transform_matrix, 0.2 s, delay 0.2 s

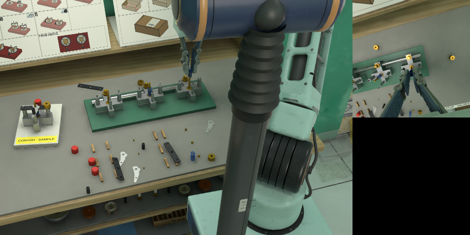R 569 31 129, 0 1 -100, 7 -100 -1, 11. Camera -565 379 979, 72 -20 -66, -24 -97 2
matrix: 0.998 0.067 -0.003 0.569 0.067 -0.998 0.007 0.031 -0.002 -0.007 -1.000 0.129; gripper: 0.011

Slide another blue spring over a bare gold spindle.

matrix: 0.998 0.067 -0.002 0.569 0.067 -0.998 0.007 0.030 -0.001 -0.007 -1.000 0.097; gripper: 0.008
